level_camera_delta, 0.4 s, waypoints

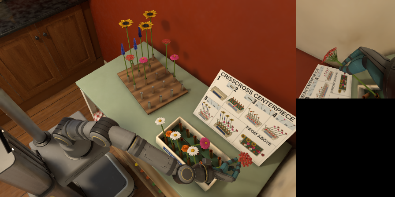R 325 754 246, 73 4 68, 65 29 -71, 0, tips 13 31 105, 14 46 105, 5 37 58. Base. Camera 1017, -1 81 58, 100 1 0

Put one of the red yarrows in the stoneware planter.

R500534501503500504500t502505498i501495499m500500501
